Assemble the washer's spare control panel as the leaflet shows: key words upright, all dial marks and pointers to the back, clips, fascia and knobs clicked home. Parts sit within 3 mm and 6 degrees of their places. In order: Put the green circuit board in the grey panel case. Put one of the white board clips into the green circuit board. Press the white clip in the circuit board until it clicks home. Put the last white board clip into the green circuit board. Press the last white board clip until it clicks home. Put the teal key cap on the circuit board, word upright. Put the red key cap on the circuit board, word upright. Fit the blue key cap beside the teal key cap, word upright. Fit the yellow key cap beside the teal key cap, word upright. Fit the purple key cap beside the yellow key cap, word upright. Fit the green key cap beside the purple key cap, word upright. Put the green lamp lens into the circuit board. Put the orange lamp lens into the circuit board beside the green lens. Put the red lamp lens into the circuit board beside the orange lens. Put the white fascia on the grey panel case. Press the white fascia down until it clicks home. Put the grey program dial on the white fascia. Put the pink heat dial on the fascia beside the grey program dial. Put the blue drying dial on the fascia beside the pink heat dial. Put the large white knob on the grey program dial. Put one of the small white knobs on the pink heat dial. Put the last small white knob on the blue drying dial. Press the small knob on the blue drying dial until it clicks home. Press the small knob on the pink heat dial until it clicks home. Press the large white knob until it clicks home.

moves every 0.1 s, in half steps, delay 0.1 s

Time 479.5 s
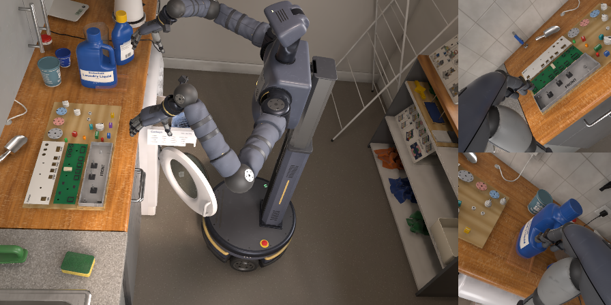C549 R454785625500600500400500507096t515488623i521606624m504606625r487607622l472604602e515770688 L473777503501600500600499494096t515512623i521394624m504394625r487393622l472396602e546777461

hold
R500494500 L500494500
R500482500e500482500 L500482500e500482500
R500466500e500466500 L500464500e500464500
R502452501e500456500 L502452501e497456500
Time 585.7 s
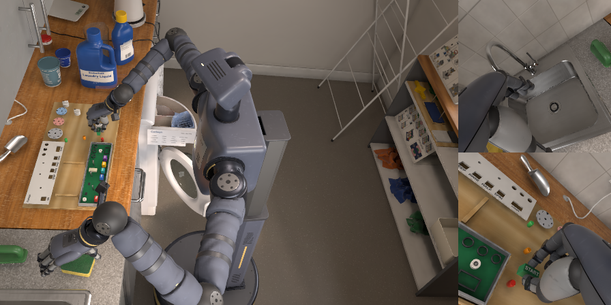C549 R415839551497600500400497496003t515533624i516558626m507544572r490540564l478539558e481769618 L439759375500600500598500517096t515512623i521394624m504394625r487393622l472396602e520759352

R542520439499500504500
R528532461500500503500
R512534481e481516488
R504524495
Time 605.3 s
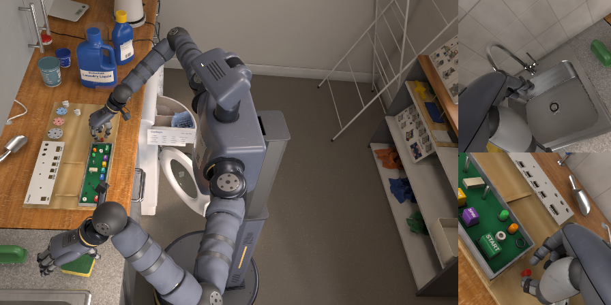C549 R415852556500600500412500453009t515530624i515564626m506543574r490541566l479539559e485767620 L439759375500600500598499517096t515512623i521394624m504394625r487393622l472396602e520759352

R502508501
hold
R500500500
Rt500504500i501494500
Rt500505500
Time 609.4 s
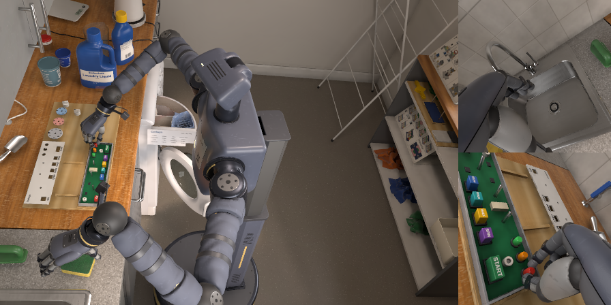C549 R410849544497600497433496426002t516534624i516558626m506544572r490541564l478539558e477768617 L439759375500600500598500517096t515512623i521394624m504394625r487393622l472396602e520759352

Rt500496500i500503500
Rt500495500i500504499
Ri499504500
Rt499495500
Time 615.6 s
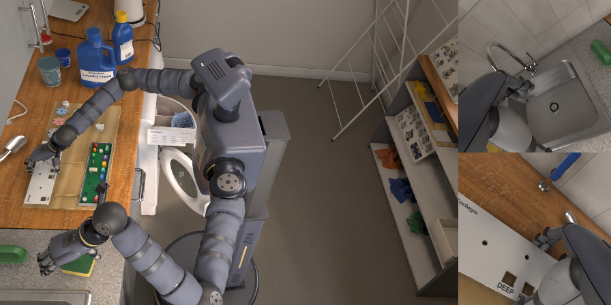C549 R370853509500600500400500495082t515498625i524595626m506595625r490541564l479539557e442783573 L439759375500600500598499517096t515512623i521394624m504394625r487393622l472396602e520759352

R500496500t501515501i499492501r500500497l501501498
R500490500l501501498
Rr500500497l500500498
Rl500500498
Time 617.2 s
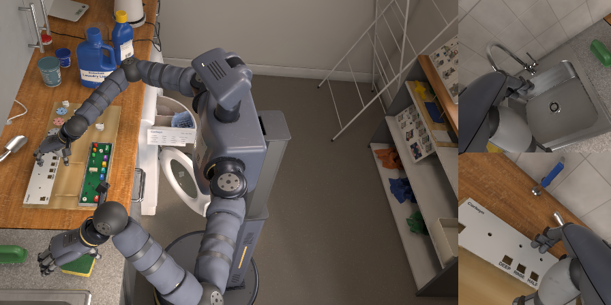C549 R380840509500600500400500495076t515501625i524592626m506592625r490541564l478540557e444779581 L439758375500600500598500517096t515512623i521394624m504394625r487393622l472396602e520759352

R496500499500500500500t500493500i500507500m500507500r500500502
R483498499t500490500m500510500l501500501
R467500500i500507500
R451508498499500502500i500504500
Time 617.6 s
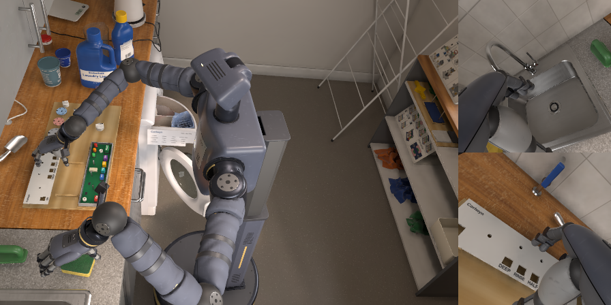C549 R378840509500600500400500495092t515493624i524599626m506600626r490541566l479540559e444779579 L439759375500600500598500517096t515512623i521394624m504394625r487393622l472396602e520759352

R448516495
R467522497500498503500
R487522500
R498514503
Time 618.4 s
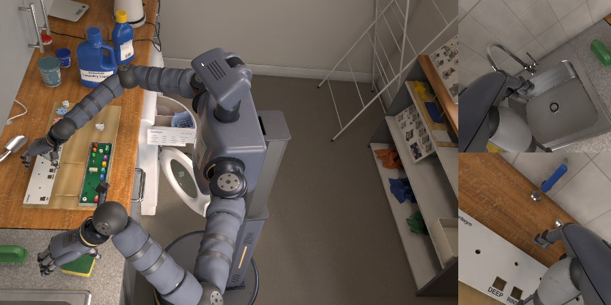C549 R369845509498600500400498494095t515491624i524601626m506602625r490541566l479540559e442781574 L439759375500600500598500517096t515512623i521394624m504394625r487393622l472396602e520759352

R503526500500502500500
R503532500
R502530501
R502524501e499504494
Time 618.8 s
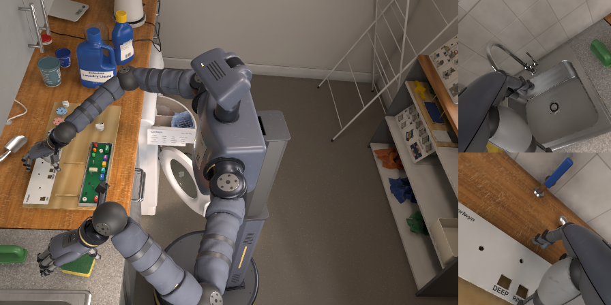C549 R369850509498600500400498495095t515491624i524601626m506602625r490541566l479540559e443785573 L439759375500600500598499517096t515512623i521394624m504394625r487393622l472396602e520759352

R500516500
R497506500500500500500
hold
hold
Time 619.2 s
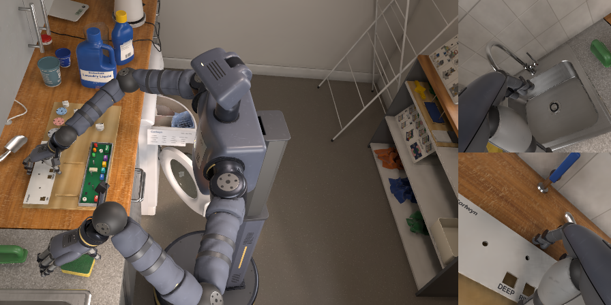C549 R369853509499600500400499495095t515491624i524601626m506602625r490541566l479540559e443785572 L439759375500600500598499517096t515512623i521394624m504394625r487393622l472396602e520759352

Rt500506501i500499500m500496500
Rt500507501i500492500
Rt500506500i500493499m500495500
Rt500499500m500495500
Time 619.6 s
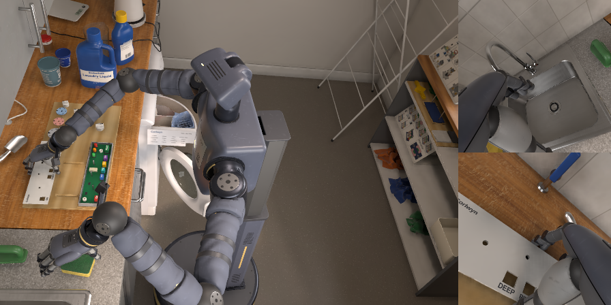C549 R369853509499600500400499495085t515496625i524595626m506598625r490541566l479540559e443785572 L439759375500600500598499517096t515512623i521394624m504394625r487393622l472396602e520759352

Ri500508499m500495500
Rt500504501i500501501m500499500
Rt500512501i500494500m500498500r500500498l500500499
Rt500519501i499487500m500494500r500500497l500500497
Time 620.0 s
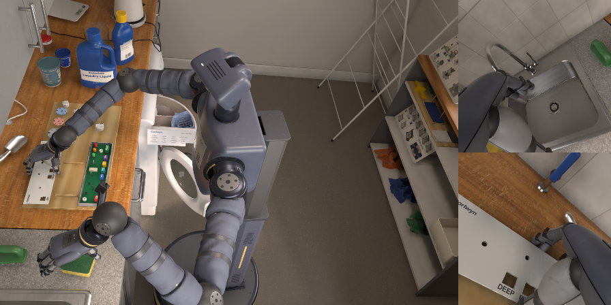C549 R369853509499600500400499495083t515497625i524596626m506596625r490541566l479540559e443785572 L439759375500600500598499517096t515512623i521394624m504394625r487393622l472396602e520759352

Rt500518501i499490500m500490500
R502494501r500500497
R502490501t501517501i500490501r500500497l501501498
R500490500l501501498
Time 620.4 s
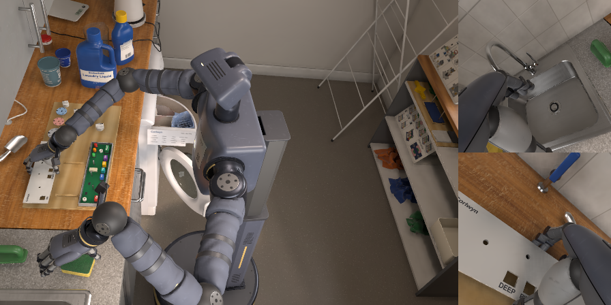C549 R369852509499600500400499495081t515499625i524595625m506595626r490541561l479540556e443784573 L439759375500600500598499517096t515512623i521394624m504394625r487393622l472396602e520759352

R500496500r500500497l501501498
Rl500500498
Rr500500497l500500498
R500496500
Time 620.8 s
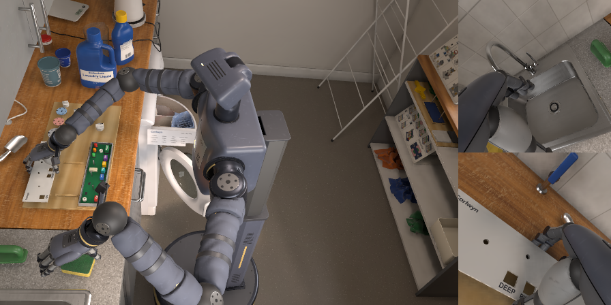C549 R369852509499600500400499495081t515499625i524594625m507595626r491541559l479540553e443784573 L439759375500600500598499517096t515512623i521394624m504394625r487393622l472396602e520759352

R500478500r499501498l500501498
R504460501
R522452501
R544452501r500501499l500501499
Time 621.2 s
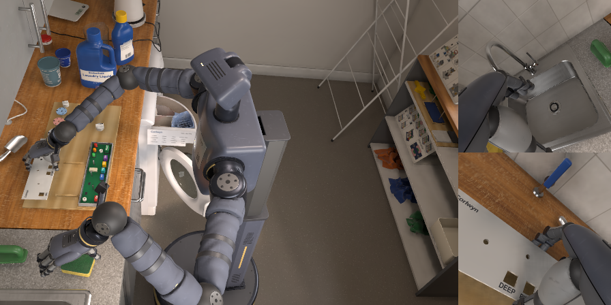C549 R371845509498600500400498495081t515499625i524594625m507595626r490541557l479541552e443781575 L439759375501600500598499517096t515512623i521394624m504394625r487393622l472396602e520759352

R566464503501500498500
R583480504e515488539
R595492505503502500500e518494536
R599496506e520500533
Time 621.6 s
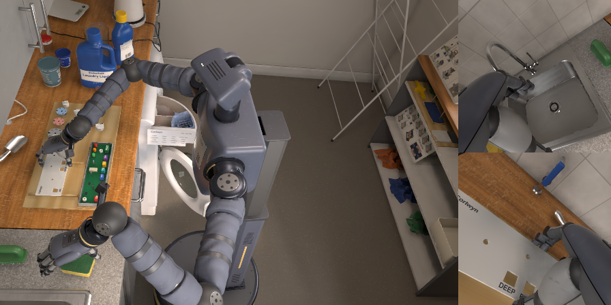C549 R388840510498600501400498496081t515499625i524594625m507595626r490542556l478542551e446779584 L439759375501600500598499517096t515512623i521394624m504394625r487393622l472396602e520759352

R600500504e519504527
R599504503502500497500
R590506504504500498500
R579508503
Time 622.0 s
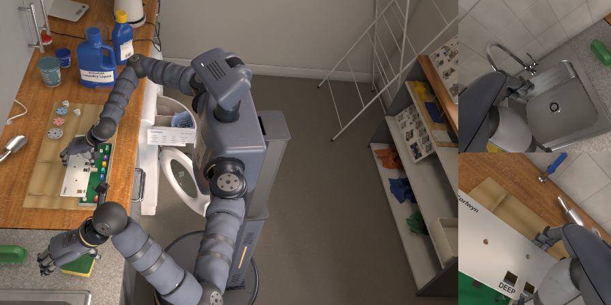C549 R410840511498600503400498496081t515499625i524594625m507595626r490542556l478542551e450781589 L439759375500600500598499517096t515512623i521394624m504394625r487393622l472396602e520759352

R559516502
R539518502501502498500
R520514500
hold
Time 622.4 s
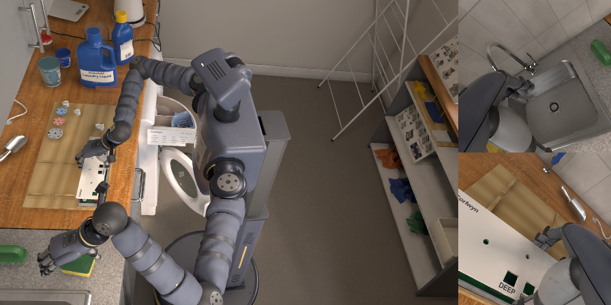C549 R418843511498600503400498497081t515499625i524594625m507595626r490542556l478542551e452784590 L439759375500600500598499517096t515512623i521394624m504394625r487393622l472396602e520759352

hold
hold
R502502501
R502504501
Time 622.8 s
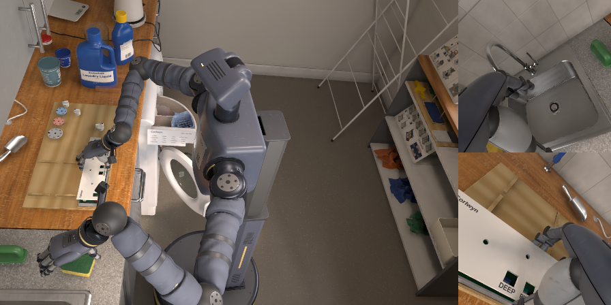C549 R418844511499600503400499497081t515499625i524594625m507595626r490542556l478542551e452784590 L439759375500600500598499517096t515512623i521394624m504394625r487393622l472396602e520759352

R500508500e497496498
R501510498
R501510498
R500510500
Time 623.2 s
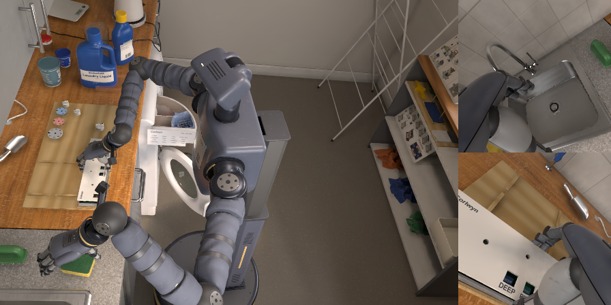C549 R418846511499600504400499497081t515499625i524594625m507595626r490542556l478542551e452784590 L439759375500600500598499517096t515512623i521394624m504394625r487393622l472396602e520759352

R499510502
R502510501
R502510501
R500510500
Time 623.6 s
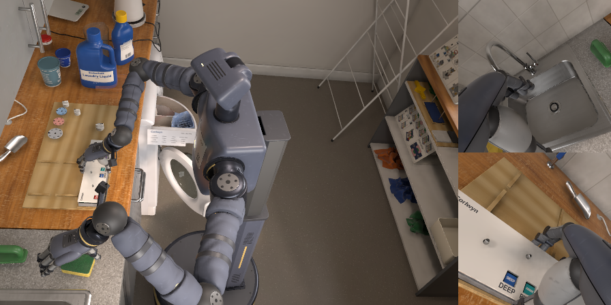C549 R418848511499600503400499497081t515499625i524594625m507595626r490542556l478542551e452785590 L439759375500600500598499517096t515512623i521394624m504394625r487393622l472396602e520759352

hold
hold
hold
R500500500t500509501i499495501m500495500
Rt500499500i500499500m500499500
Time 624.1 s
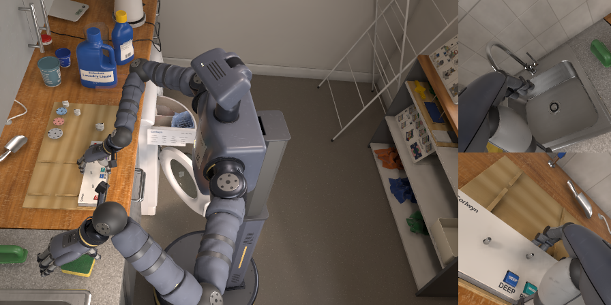C549 R418849511499600503400499497081t515499625i524595625m507595626r490542556l478542551e452786590 L439759375500600500598499517096t515512623i521394624m504394625r487393622l472396602e520759352

Rt500498500i500502500m500502500
Rt500498500i500503500m500503500
Rt500498500i500504500m500504500
Rt500497500i500503500m500504500
Rt500498500i500503500r500499502l500499501
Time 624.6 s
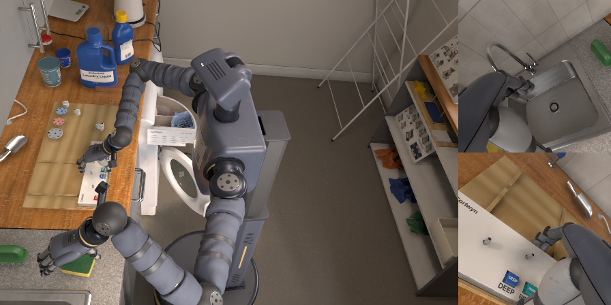C549 R418849511499600503400499497090t515494625i524599625m507599626r490542556l478542551e452786589 L439759375500600500598499517096t515512623i521394624m504394625r487393622l472396602e520759352

Rm500502500l501498505
R500498500r500499506l500499503
R500494500t500499500l501498505
R502486501l500499504
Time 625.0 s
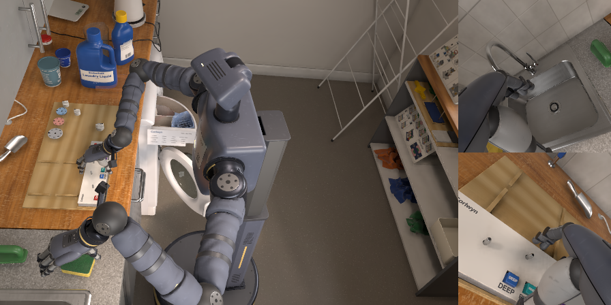C549 R418849511499600503400499497093t515493625i524601625m507601626r490541560l478541554e452785589 L439759375500600500598499517096t515512623i521394624m504394625r487393622l472396602e520759352

R502474501r500500502
R500466500r500500502
R500464500r500500502l500500501
R500472500503498500500r500500502
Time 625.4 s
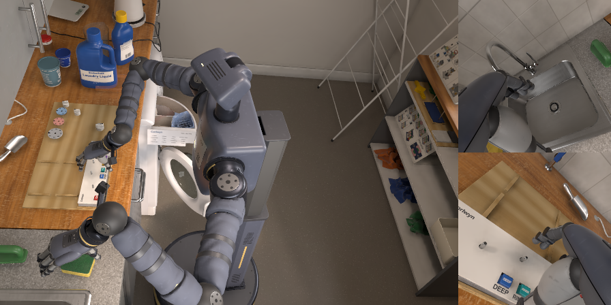C549 R418842511499600503400499497094t515492624i524601625m507601626r490541564l478540558e452783590 L439759375500600500598499517096t515512623i521394624m504394625r487393622l472396602e520759352

Rr500500502l501500501
R500498500500500500500
hold
hold
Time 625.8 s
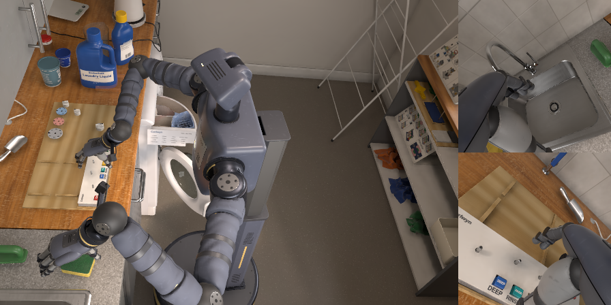C549 R418840511499600504400499497094t515492624i524601625m507601626r490541566l479539559e451782590 L439759375500600500598499517096t515512623i521394624m504394625r487393622l472396602e520759352

Rt505503501i500503499m500501500
Rt533523501i500509497m499509499r500499507l500499501
Rt556552488i502528486m499523497r498507532l499500516
Rt553577468i502535477m498539487r494547553l492520540
Rt517585453i502531475m498536483r491592534l483563538
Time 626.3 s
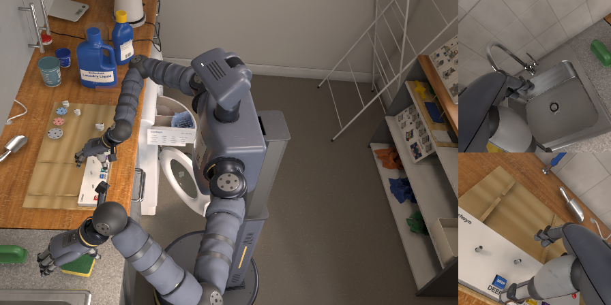C549 R418840511499600504400499497079t560524621i525620618m506617624r490541586l479538569e451782590 L439759375500600500598499517096t515512623i521394624m504394625r487393622l472396602e520759352

Rt489564461m499523485r490595500l479578512
Rt480535478m499511491r499561477l486559490
Rt490509495i499499502m500503497l496523488
Rt495495506i494479519m499479513r503497502l500504497
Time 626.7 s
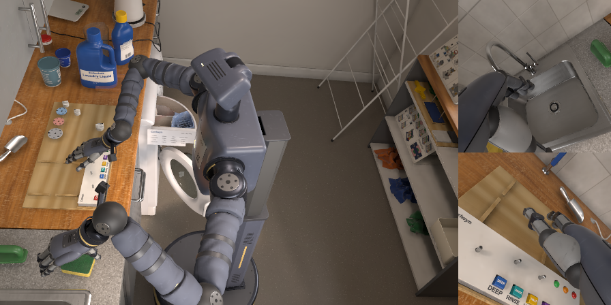C549 R418840511499600504400499497031t562600576i527643597m504648607r481641601l459615592e451782590 L439759375500600500598499517096t515512623i521394624m504394625r487393622l472396602e520759352

Rt493480512i490448531m499431516r503452521l502483510
Rt482467511i492419524m501403483r506409502l511441506
Rt470457501i497427510m503421456r507410463l516427481
Rt471464493i500455498m503463453r505446451l515444460
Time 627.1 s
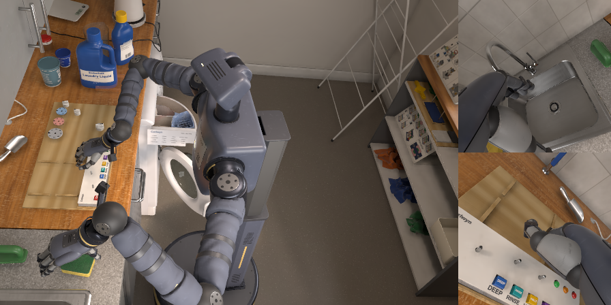C549 R418840511499600504400499497000t547577589i516577629m504562611r486571615l466577603e451782590 L439759375500600500598499517096t515512623i521394624m504394625r487393622l472396602e520759352

Rt481476493i501486497l509479465
Ri500495498l504497485
Rt497497498i500498500m500500498r500500494l501500494
R501504506498500499500t497497498i500498499l500500496
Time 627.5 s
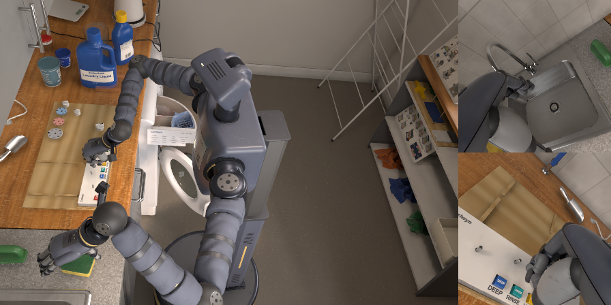C549 R418840511499600504400499497000t524546582i517549625m507544575r490539571l478539564e451782590 L439759375500600500598499517096t515512623i521394624m504394625r487393622l472396602e520759352

R502512517492500497500i500499500r500501496
R503520520491500498500
R501526511496500499500
R502528504e502504501
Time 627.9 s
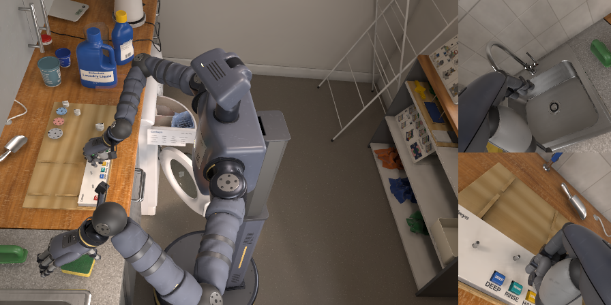C549 R418843514500600500400500497000t521544580i517549625m506544574r490540566l477539560e455783594 L439759375500600500598499517096t515512623i521394624m504394625r487393622l472396602e520759352

R500522500
R498516499
R500518500
R503524500
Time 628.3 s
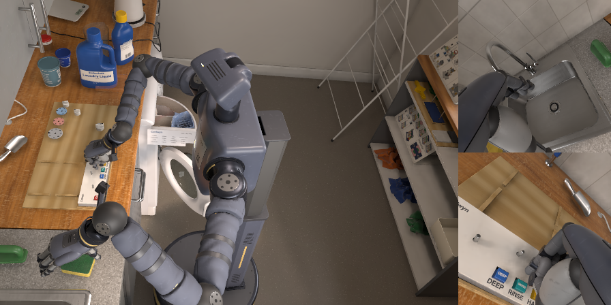C549 R418847514499600500400499497000t521544580i518546624m506544574r490541566l477539560e455784594 L439758375500600500598500517096t515512623i521394624m504394625r487393622l472396602e520759352

R506530499
R506532499i499504501
Ri499505502
R507522498
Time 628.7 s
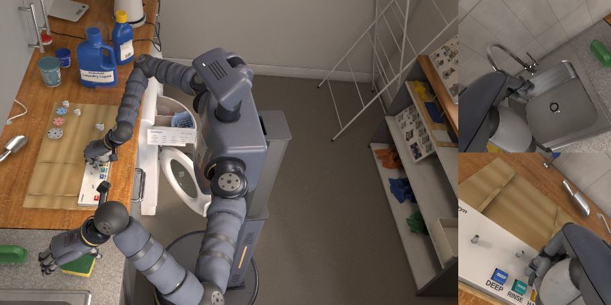C549 R417847514498600499400498497000t521544580i518544623m506544574r490541566l477539560e455784594 L440758375500600500598500517096t515512623i521394624m504394625r487393622l472396602e520759352

R510508497i499505502
R507494498
R504480498i499505501
R500476500i500503501
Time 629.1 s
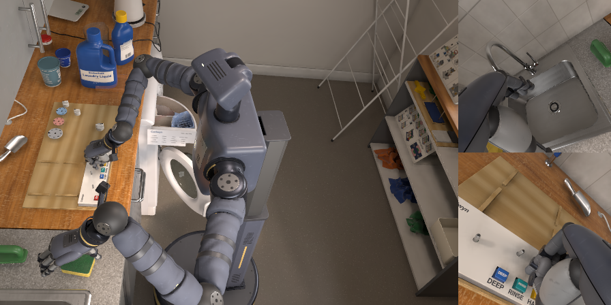C549 R418846514500600500400500497000t521544580i517549625m506544574r490541566l477539560e455783594 L439759375500600500598499517096t515512623i521394624m504394625r487393622l472396602e520759352

R500486500i500499500
hold
hold
hold
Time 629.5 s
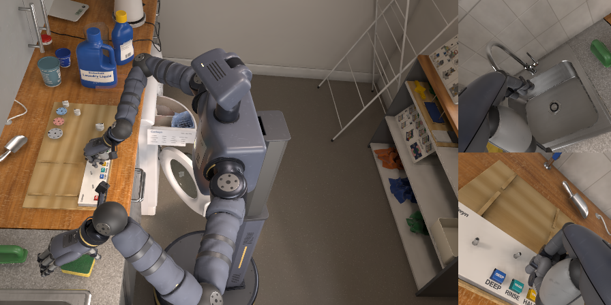C549 R418844514500600500400500497000t521544580i517548625m506544574r490541566l477539560e455783594 L439758375500600500598500517096t515512623i521394624m504394625r487393622l472396602e520759352

R500492500
R502486501
R502488501
hold
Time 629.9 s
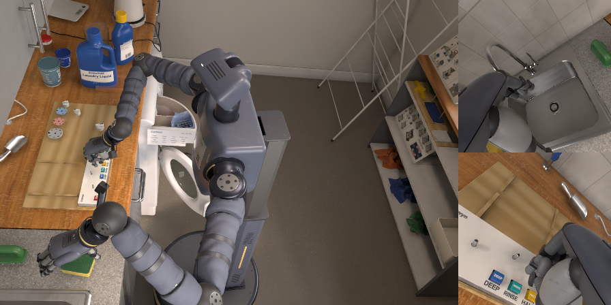C549 R418842514500600500400500497000t521544580i517548624m506544574r490541566l477539560e455782595 L439759375500600500598499517096t515512623i521394624m504394625r487393622l472396602e520759352

hold
hold
Rt500501502i500503501m500500501
Rt499499517i499517504m499501511
Rt497481538i501535504m498511532
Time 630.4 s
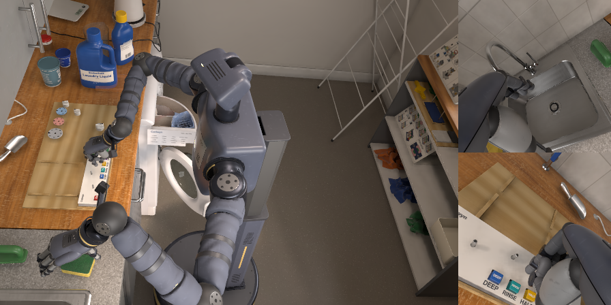C549 R418842514500600500400500497000t521544585i517552626m506544577r490541566l477539560e455782595 L439759375500600500598499517096t515512623i521394624m504394625r487393622l472396602e520759352

R500500500t495458541i503547500m499541547l501500500
Rt495447526i506538498m500554539
Rt497462507i506526496m502550518
Rt499481498i504514496m502528502
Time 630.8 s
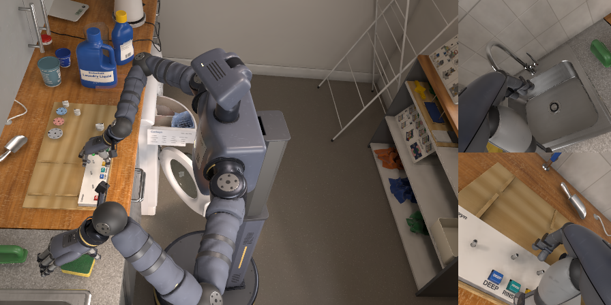C549 R418842514500600500400500497093t515492624i523601626m506599626r490541566l478539560e455782595 L439759375500600500598499517096t515512623i521394624m504394625r487393622l472396602e520759352

Rt500494498m501512499
Rt500497499
hold
hold
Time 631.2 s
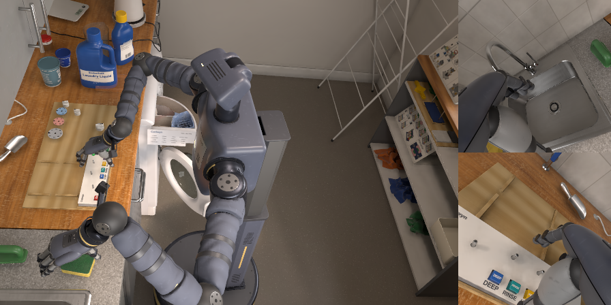C549 R418842514500600500400500497096t515488623i523602626m506606625r490541566l478539560e455782595 L439759375500600500598499517096t515512623i521394624m504394625r487393622l472396602e520759352

hold
R486496512500496500500
R469494527500492500500
R451494543499486502500e523472536
R440496555499482502500e526466538
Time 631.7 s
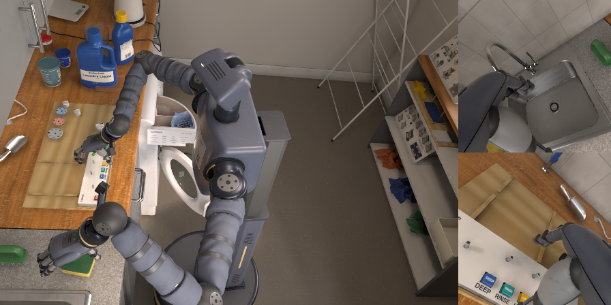C549 R414841517500600500400500492096t515488623i523602626m506606625r490541566l478539560e457779599 L439759375500600500598499517096t515512623i521394624m504394625r487393622l472396602e520759352

R434498560500480500500
R428500561500478500500t500509502i501499500m500496500
R424500563499478502500t500517502i501491500m500488500
R423498567499478502500t500516501
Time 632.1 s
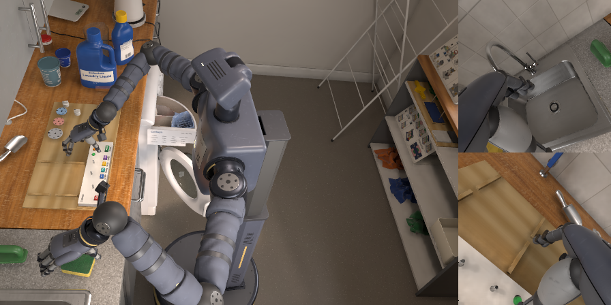C549 R397841532500600500403500475089t515496625i524598627m506602625r490541566l478539560e462773605 L439759375500600500598499517096t515512623i521394624m504394625r487393622l472396602e520759352

R425498568499478502500t500511500m500488500
R424500565499478502500t500502500i500494499m500495500
R428502563499478502500t500502500i500497500m500495500
R432502559500480503500i500496500m500496500
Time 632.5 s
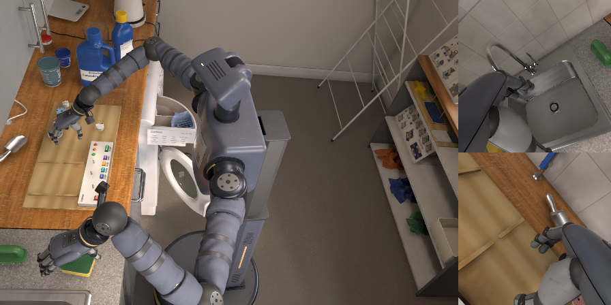C549 R382841545500600499408500461070t515505625i524590626m506591625r490541566l478539560e462771606 L439759375500600500598500517096t515512623i521394624m504394625r487393622l472396602e520759352

R438504554500482503500t500503500i500501500m500499500l501500499
R445506546500482500500t500507500i500498500m500498500r500500497l501500497
R459512537500486500500t499500500i500501500r500499500l501500500
R474516523502492501500t500503500i500497500m500496500r500500499l500500499
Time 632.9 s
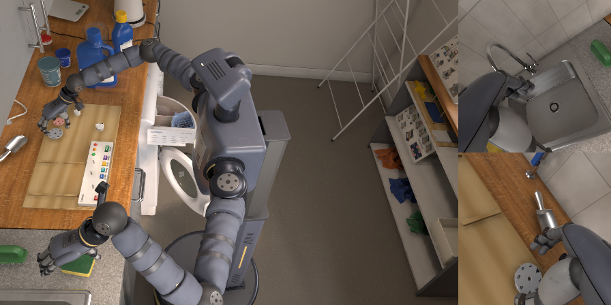C549 R368842557500600499415499448063t515510625i524588626m506588625r490540565l479539558e458773602 L439759375500600500598500517096t515512623i521394624m504394625r487393622l472396602e520759352

R489512511502496501500t500496500i500499500m500499500r500500502l500500501
hold
R500500500r500500501
hold
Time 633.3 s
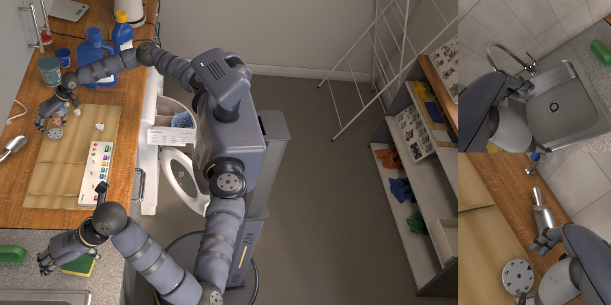C549 R367844558499600499415499447064t515507625i524587626m506587625r490540566l478539559e457774601 L439759375500600500598499517096t515512623i521394624m504394625r487393622l472396602e520759352

R500502500
R500514500e497498498
R500526500
R500532500
